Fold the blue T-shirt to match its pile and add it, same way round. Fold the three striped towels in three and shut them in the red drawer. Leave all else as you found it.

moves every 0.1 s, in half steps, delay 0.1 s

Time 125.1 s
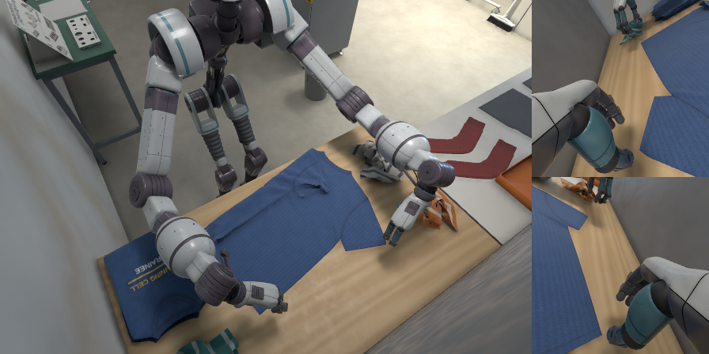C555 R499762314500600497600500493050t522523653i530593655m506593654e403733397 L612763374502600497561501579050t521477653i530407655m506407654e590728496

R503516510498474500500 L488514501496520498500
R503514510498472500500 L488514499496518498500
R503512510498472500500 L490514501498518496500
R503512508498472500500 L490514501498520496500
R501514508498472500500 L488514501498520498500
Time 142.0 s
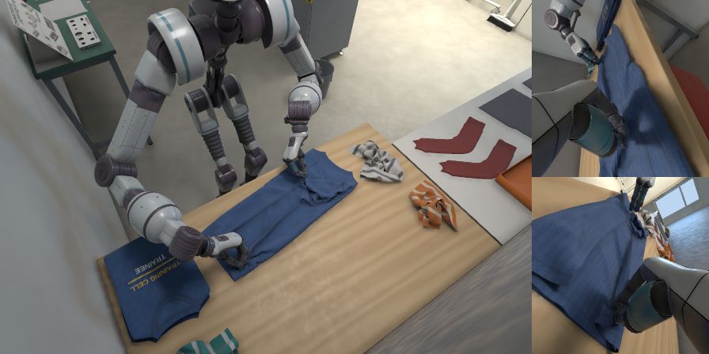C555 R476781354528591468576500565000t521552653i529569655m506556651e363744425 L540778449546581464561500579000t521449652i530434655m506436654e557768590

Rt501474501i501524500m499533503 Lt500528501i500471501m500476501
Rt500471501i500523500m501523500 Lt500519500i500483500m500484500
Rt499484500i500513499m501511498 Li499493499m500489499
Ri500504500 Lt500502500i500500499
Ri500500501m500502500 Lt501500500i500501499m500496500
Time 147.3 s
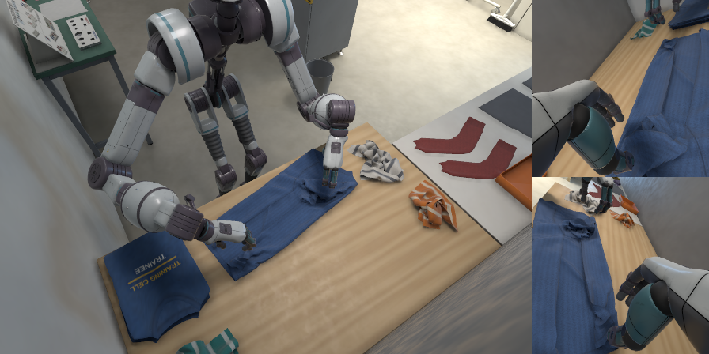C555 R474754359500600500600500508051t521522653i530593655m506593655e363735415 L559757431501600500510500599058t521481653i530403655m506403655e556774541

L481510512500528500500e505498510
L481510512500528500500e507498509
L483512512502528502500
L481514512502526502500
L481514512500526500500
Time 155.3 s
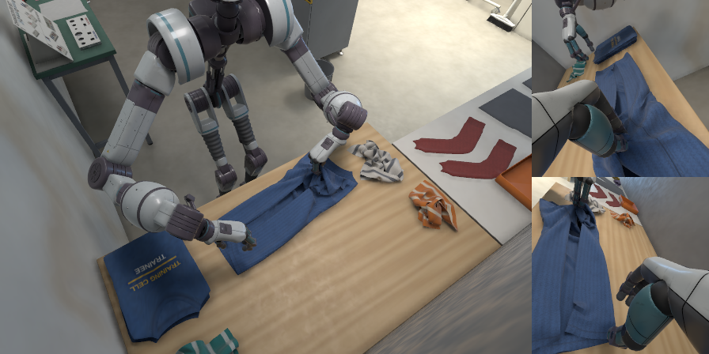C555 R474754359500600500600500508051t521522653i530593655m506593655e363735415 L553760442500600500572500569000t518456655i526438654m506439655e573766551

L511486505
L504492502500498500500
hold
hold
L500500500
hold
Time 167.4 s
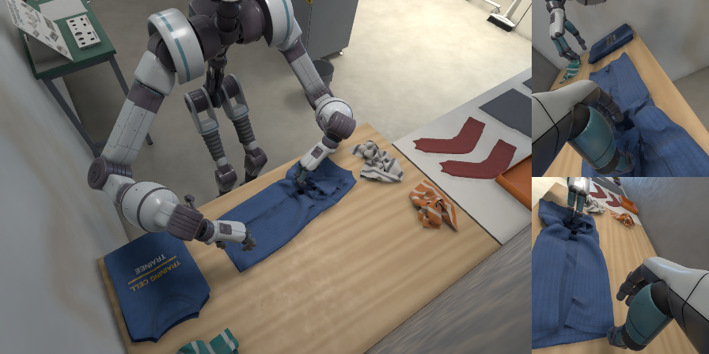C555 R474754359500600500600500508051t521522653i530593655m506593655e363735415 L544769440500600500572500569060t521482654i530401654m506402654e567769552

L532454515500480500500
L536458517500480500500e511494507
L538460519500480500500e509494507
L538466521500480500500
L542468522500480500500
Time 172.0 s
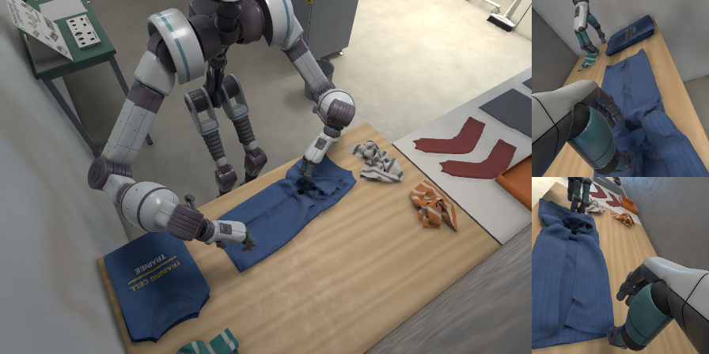C555 R474754359500600500600500508051t521522653i530593655m506593655e363735415 L546762441500600500559500580055t521480653i530405654m506404654e572766554

L485550493
L496546498
L500538502
L500528500
L500516500
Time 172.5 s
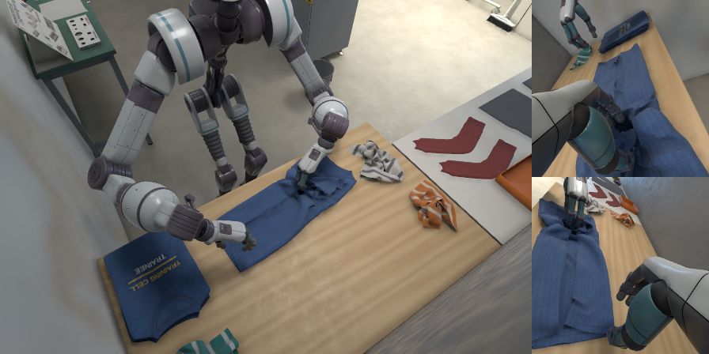C555 R474754359500600500600500508051t521522653i530593655m506593655e363735415 L542774440500600501561500579055t521480653i530405654m506404654e566769557

hold
hold
Lt500499500i500501500m500502500
Lt500495500i500504500m500505500
hold
Li500504500m500505500
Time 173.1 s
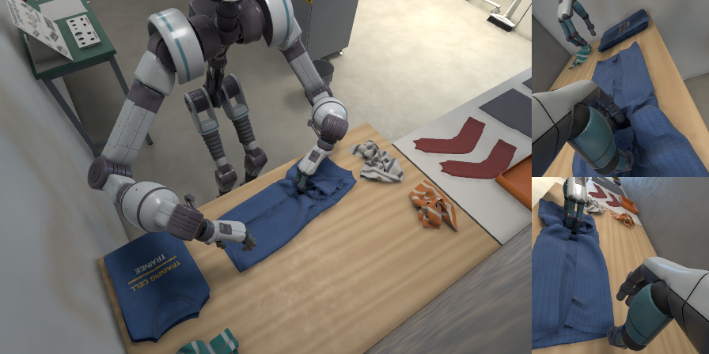C555 R474754359500600500600500508051t521522653i530593655m506593655e363735415 L542776440500600500561500579052t521478653i530406654m506406654e566770558

Lt500497500i500504500m500505500
Lt500497500i500504500m500505500
Lt500497500i500504500m500505500
Lt500496500i500504500m500505500
Lt500496500i500504500m500505500
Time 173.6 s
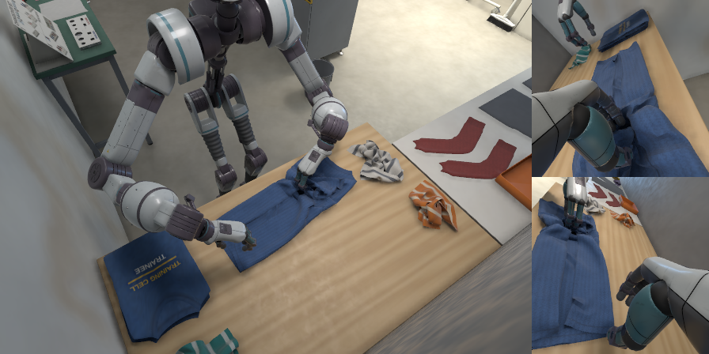C555 R474754359500600500600500508051t521522653i530593655m506593655e363735415 L542776440500600500561500579039t522473653i530413654m506414654e566770558

Lt500496500i500504500m500505500
Lt500496500i500504500m500505500
Lt500496500i500504500m500505500
Lt500496500i500504500m500505500
Lt500496500i500504500m500505500
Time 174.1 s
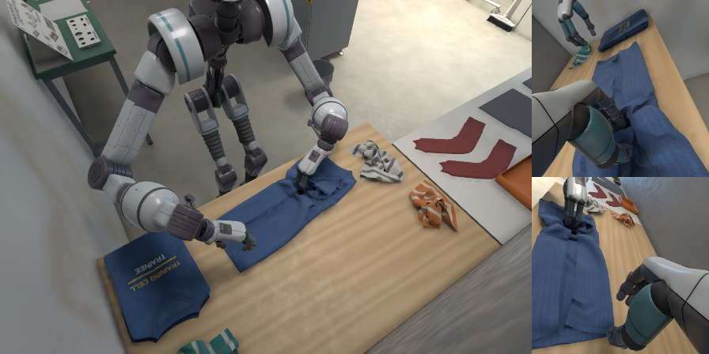C555 R474754359500600500600500508051t521522653i530593655m506593655e363735415 L542776440500600500561500579027t522467653i530419654m506422654e566770558

Lt500496500i500504500m500505500
Lt500496500i500504500m500505500
Lt499496500i500504500m500505500
Lt499496500i500504500m500505500
Lt500495500i500505500m500505500
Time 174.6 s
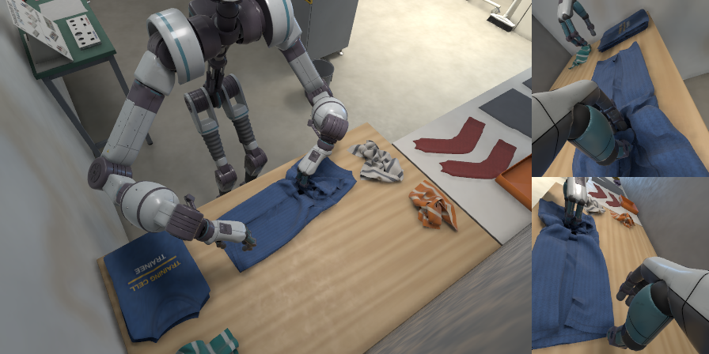C555 R474754359500600500600500508051t521522653i530593655m506593655e363735415 L542776440500600500561500579014t522461653i530425654m506430655e566770558

Lt500495500i500505500m500505500
Lt500495500i500505500m500505500
Lt500495500i500505500m500505500
Lt500495500i500505500
Lt500495500i500506500
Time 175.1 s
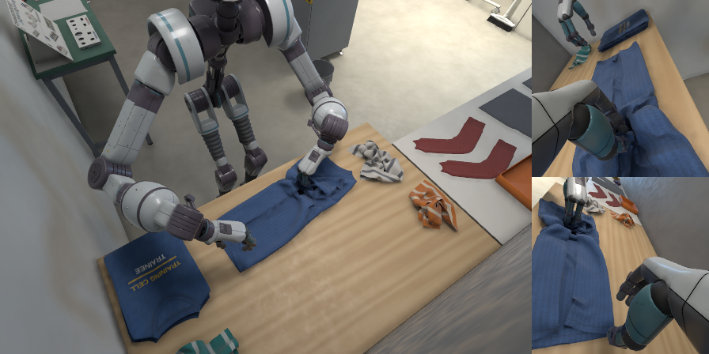C555 R474754359500600500600500508051t521522653i530593655m506593655e363735415 L542776440500600500561500579000t521455653i530432655m506437655e566770558

Lt500494499i500506499
Lt500492499
Lt501491497i500507497m500504498
Lt502481493i499514495m500507496
Lt503471488i498521491m501510494
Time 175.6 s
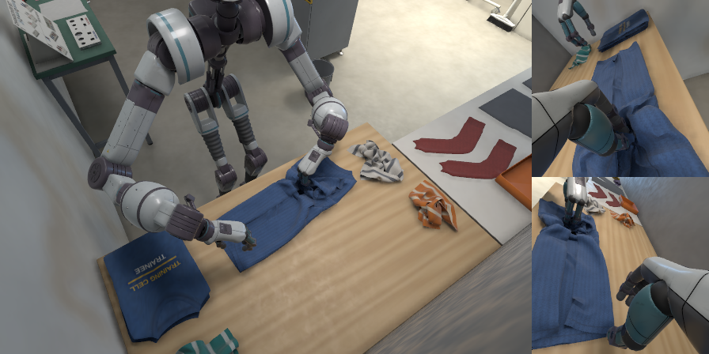C555 R474754359500600500600500508051t521522653i530593655m506593655e363735415 L542776440500600500561500579000t521453654i530434656m506438656e566770558

Lt503468487i498523490m501511494
hold
hold
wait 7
L502494500
L504488498
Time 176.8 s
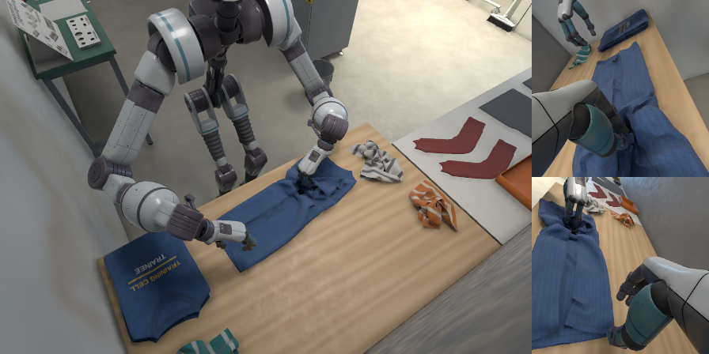C555 R474754359500600500600500508051t521522653i530593655m506593655e363735415 L542776440500600500561500579000t521453654i529435655m505439655e566770558

L506482495
L507480493
L509476493
L513474491
L515472489
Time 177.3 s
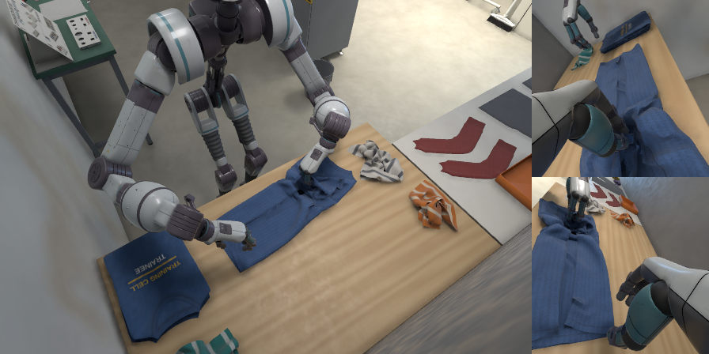C555 R474754359500600500600500508051t521522653i530593655m506593655e363735415 L544772438500600500561500579000t521453654i529435655m505439655e568768555

L517474486
L519476486
L521480486e508494477
L521480484
L521482484
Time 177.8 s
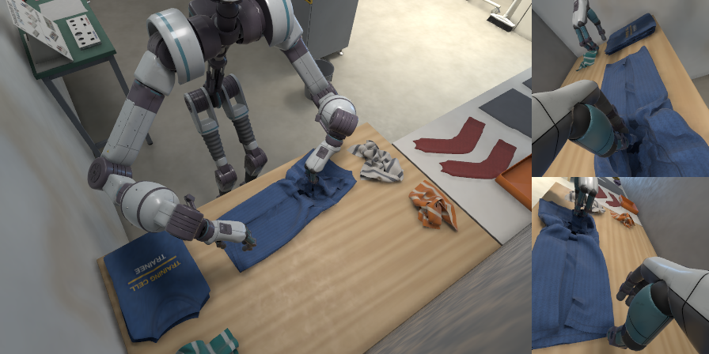C555 R474754359500600500600500508051t521522653i530593655m506593655e363735415 L548765435500600500561500579000t521453654i529435655m505439655e572766549

L521484484
L519488486
L515492489
L511494491
hold
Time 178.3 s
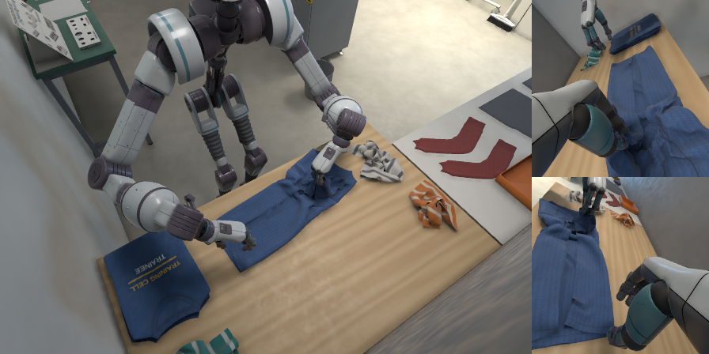C555 R474754359500600500600500508051t521522653i530593655m506593655e363735415 L553762431499600500561500579000t521453654i529435655m505439655e574764544

hold
hold
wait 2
L506492495
L509484489
L514476483500502498500
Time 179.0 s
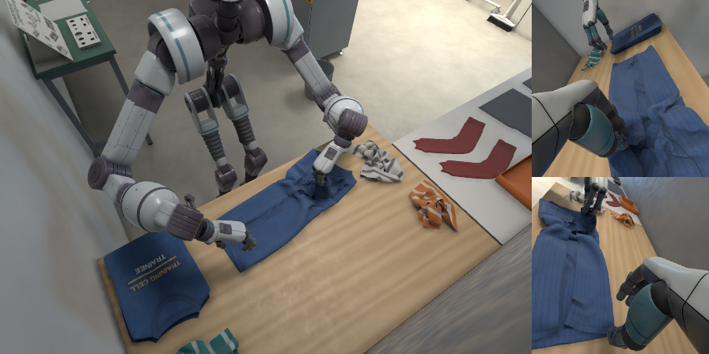C555 R474754359500600500600500508051t521522653i530593655m506593655e363735415 L554761430500600500561500579000t521453654i529435655m505439655e575763543

L520472478
L525464472500502500500
L527464469500504500500
L531466465
L533470463500504500500
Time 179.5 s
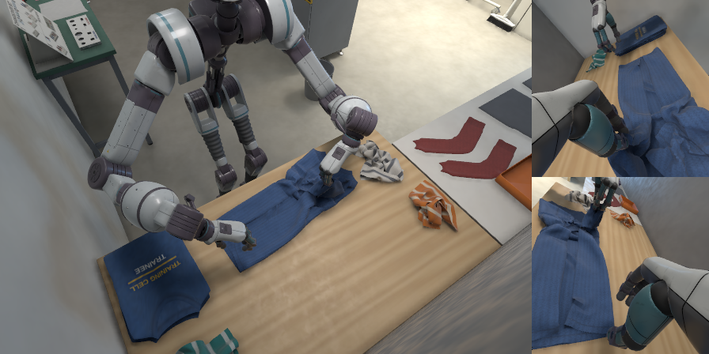C555 R474754359500600500600500508051t521522653i530593655m506593655e363735415 L560753424500600500563500578000t521453654i529435655m505439655e579758535

L535476461e510480457
L537484460498504500500
L536494458498504498500
L538500458498504496500
L538506458498504496500
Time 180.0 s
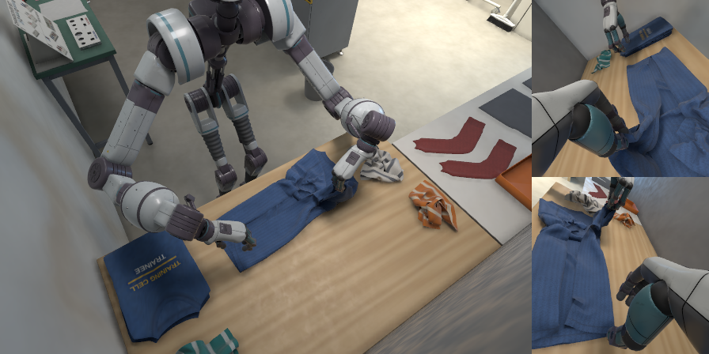C555 R474754359500600500600500508051t521522653i530593655m506593655e363735415 L569747414500600500565500576000t521453654i529435655m505439655e583752524

L538508458498504498500
L539510460498504498500
L539512460498504496500
L539514460496506496500
L537516460496506496500
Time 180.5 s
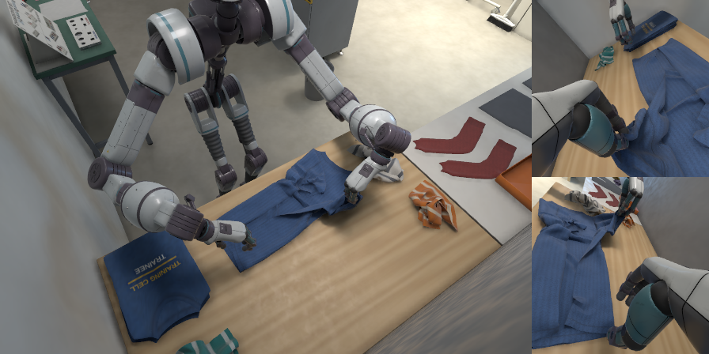C555 R474754359500600500600500508051t521522653i530593655m506593655e363735415 L579750403502600499568500573000t521453654i529435655m505439655e585747516

L535518461498504496500
L534520459498504496500
L534520459496506496500
L533524461496506496500
L531528463496504496500
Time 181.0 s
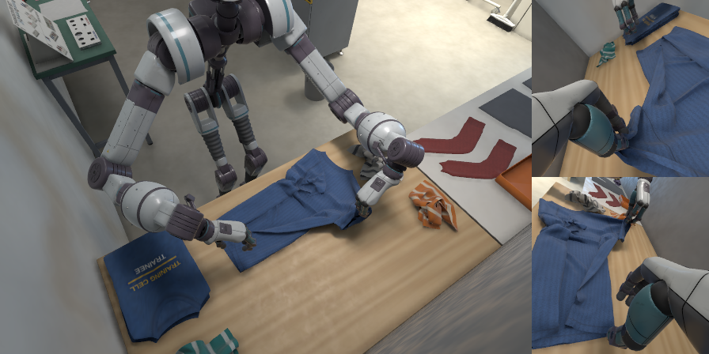C555 R474754359500600500600500508051t521522653i530593655m506593655e363735415 L589755392504600496572500569000t521453654i529435655m505439655e586742508

L529532465498504496500
L527534465498504496500
L527536467496504496500
L524536472496504498500
L520530474498504498500
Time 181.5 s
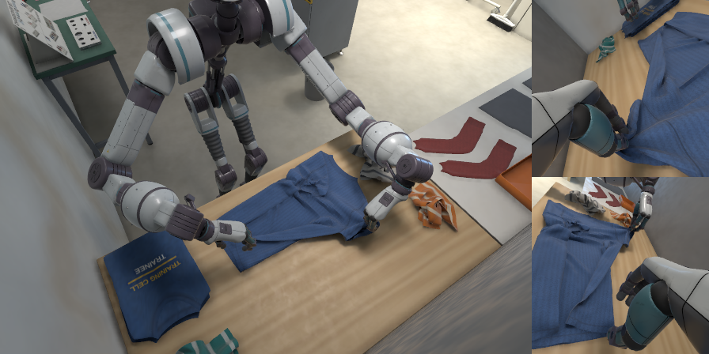C555 R474754359500600500600500508051t521522653i530593655m506593655e363735415 L596764382506600494575500566000t521453654i529435655m505439655e585738501

L514524479498504498500
L511518485
R500500500 L507510493
hold
L500500500500500498500
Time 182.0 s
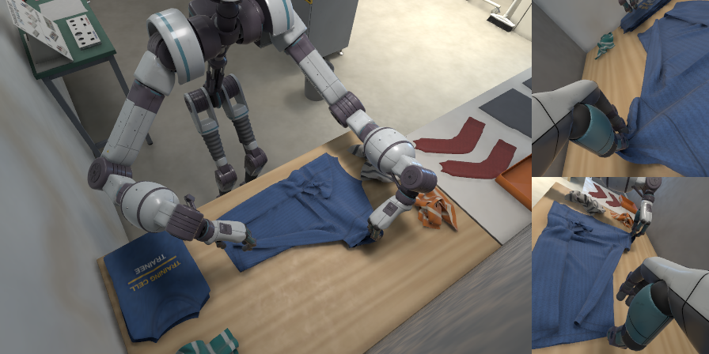C555 R474754359500600500600500508051t521522653i530593655m506593655e363735415 L600770377506600492577500564000t521453654i529435655m505439655e584736497

hold
hold
hold
hold
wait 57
R501500506502506500500
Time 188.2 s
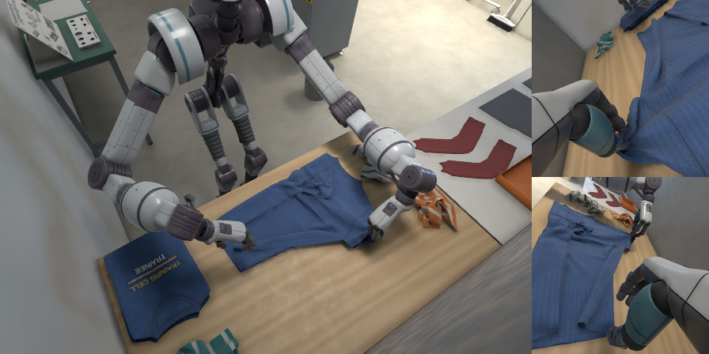C555 R474754359500600500600500508051t521522653i530593655m506593655e363735415 L600770377507599492577500564000t521453654i529435655m505439655e584736497

R499500514502510500500
R498504524500516500500e484512522
R499508530498522500500
R499512536500526498500
R497516536500528498500
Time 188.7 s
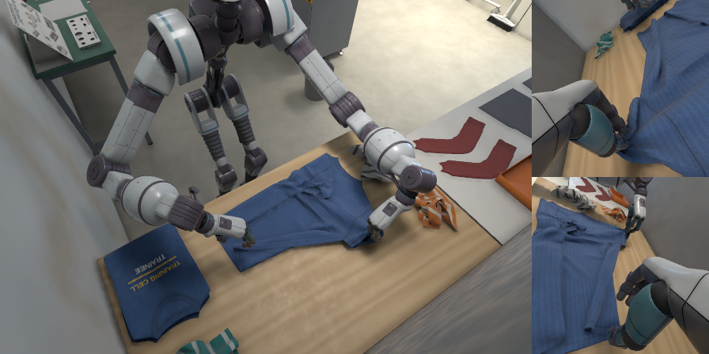C555 R474755364500600500600500494051t521522653i530593655m506593655e360737419 L600770377507599492577500564000t521453654i529435655m505439655e584736497

R496524539500528500500
R496526539500528500500
R498530538500528500500
R497532536500528500500
R495534537500528500500
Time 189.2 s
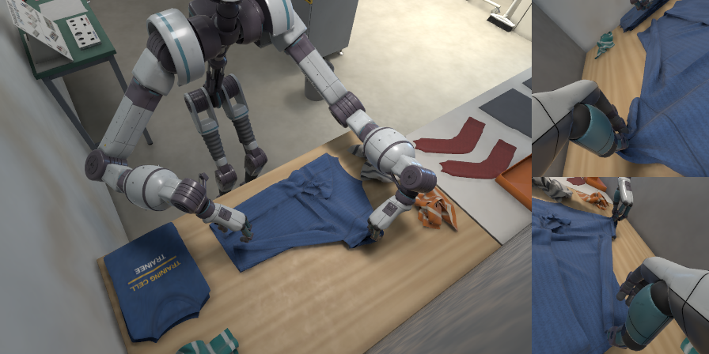C555 R473761374500600500595500468051t521522653i530593655m506593655e354741429 L600770377507599492577500564000t521453654i529435655m505439655e584736497

R495536537500530500500
R495540537500530500500
R495542535500528502500e503538556
R495544531498524502500
R497542528498522500500
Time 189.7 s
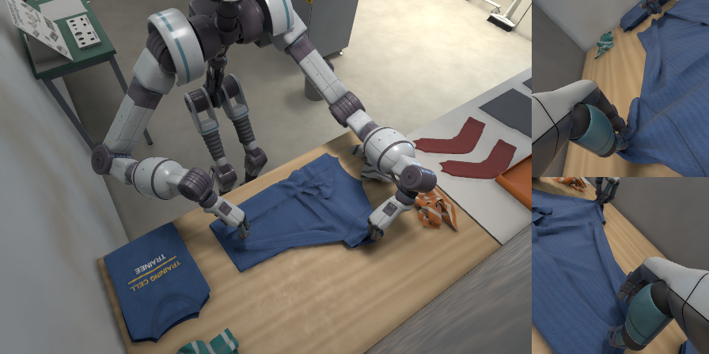C555 R472771384500600501583500445051t521522653i530593655m506593655e352750443 L600770377507599492577500564000t521453654i529435655m505439655e584736497

R496538522500518500500
R497526514500512500500
R499514506
R500506502
hold
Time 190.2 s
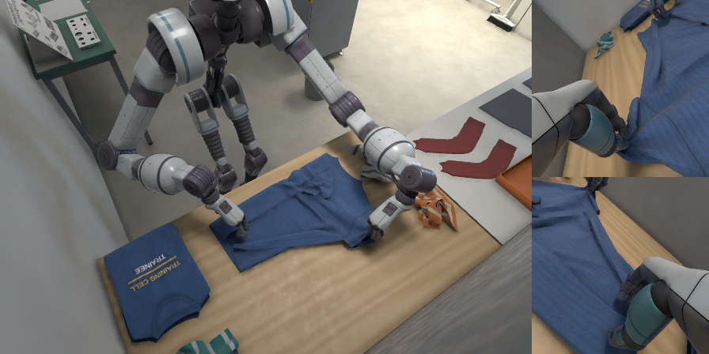C555 R471778388501600500576500435051t521522653i530593655m506593655e353755453 L600770377507599492577500564000t521453654i529435655m505439655e584736497

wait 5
R500504500
R500508500
R500514500
R500516500
R500518500
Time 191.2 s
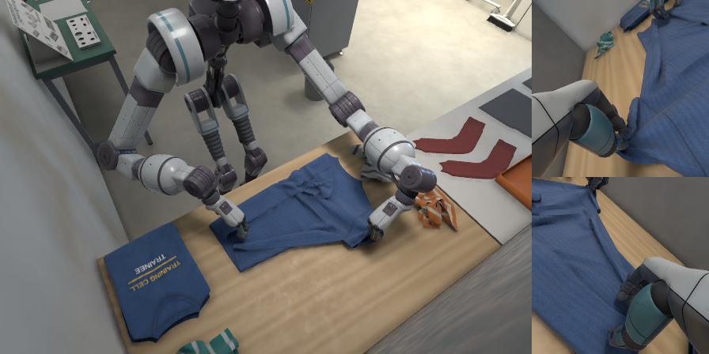C555 R471780388500600500576500435051t521522653i530593655m506593655e353756454 L600770377507599492577500564000t521453654i529435655m505439655e584736497

R500518500
R500516502
R500512500
hold
hold
